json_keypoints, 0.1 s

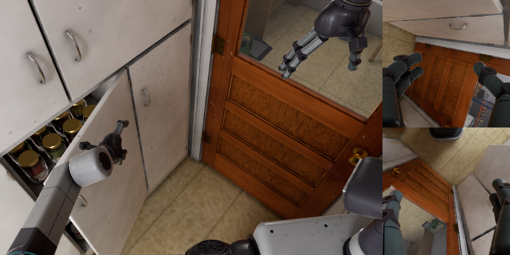R 360 5 1508, 2 -1 -100, 0 100 -1, 126, tips 0 -75 146, 12 74 147, -12 74 147. L 468 460 1145, 75 -20 -63, 58 -26 77, 74, tips 0 49 146, 12 -42 147, -12 -42 147. Camera -96 342 1946, 59 -10 -80, -11 -99 4
{"right": {"points": [358.4, 6.0, 1628.3, 360.4, -68.3, 1509.0, 360.2, 77.8, 1507.6], "thumb": [0.0, -74.9, 145.6], "index": [11.5, 73.6, 146.7], "middle": [-11.5, 73.6, 146.7]}, "left": {"points": [377.8, 484.8, 1220.2, 495.2, 448.3, 1181.4, 440.7, 472.5, 1108.3], "thumb": [0.0, 49.0, 145.8], "index": [11.5, -42.3, 146.7], "middle": [-11.5, -42.3, 146.7]}}

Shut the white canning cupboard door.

{"right": {"points": [357.9, 5.8, 1628.4, 360.0, -68.5, 1509.2, 359.8, 77.6, 1507.7]}, "left": {"points": [373.0, 487.2, 1183.9, 494.5, 467.2, 1151.1, 446.7, 478.1, 1080.3], "thumb": [0.0, 45.0, 145.8], "index": [11.5, -37.3, 146.7], "middle": [-11.5, -37.3, 146.7]}}
